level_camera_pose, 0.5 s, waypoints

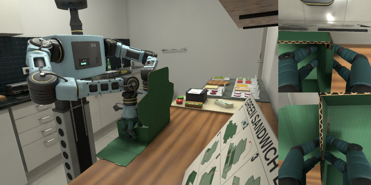R -51 359 662, 0 99 -11, 52 10 85, 0, tips 18 -5 130, 19 9 130, -19 6 127, -19 -8 128. L 37 352 880, 0 100 -1, 51 1 86, 21, tips 18 17 129, 19 -20 130, -19 -20 130, -19 17 129. Base. Camera 1247, -2 25 97, 100 6 0
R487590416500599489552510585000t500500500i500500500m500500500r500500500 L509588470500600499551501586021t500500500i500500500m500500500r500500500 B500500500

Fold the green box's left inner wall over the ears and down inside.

R488590416495598483552518583000t500510495i500486494m500489495r500513494 L510588470500600500551501586004t500492497i500516495m500515495r500486494
